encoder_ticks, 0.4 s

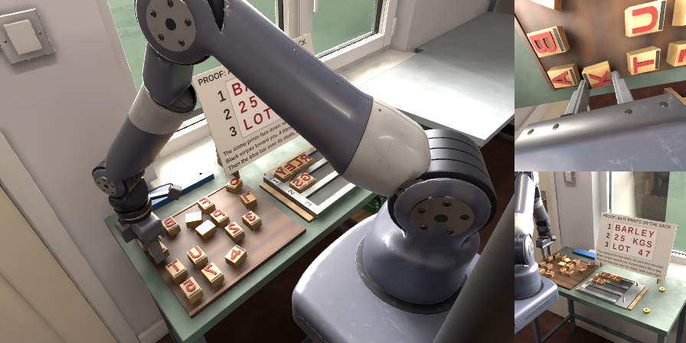R joints -34 60 78 0 42 118, 481 282 39, 0 0 -100, -100 -9 0, 39. Torso joints 507. Base. Camera -56 364 621, 63 -46 -63, -64 -77 -8
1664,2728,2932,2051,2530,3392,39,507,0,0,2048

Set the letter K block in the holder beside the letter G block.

1704,2643,3003,2051,2545,3187,29,507,0,0,2048
